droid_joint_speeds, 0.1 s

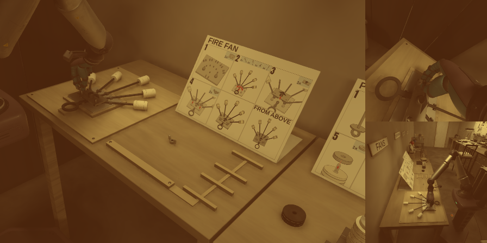R joints 52 40 53 116 14 39 -103, 418 65 64, -1 5 -100, 7 100 5, 8, tips 15 34 124, 23 58 125, 6 57 125, -10 43 56, -22 41 51. Torso joints 666. Base. Camera -189 -896 612, 67 52 -53, 65 -76 7

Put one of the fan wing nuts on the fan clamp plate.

[-0.04, 0.05, -0.03, 0.00, -0.02, -0.05, -0.01, 1.00, 0.000, 0.000, 0.000, 0.000, 0.000, 0.000, 0.000, 0.000, 0.000, 0.000, 0.000, 0.000, 0.000, 0.000, 0.000, 0.000, 0.000, 0.000, 0.00]
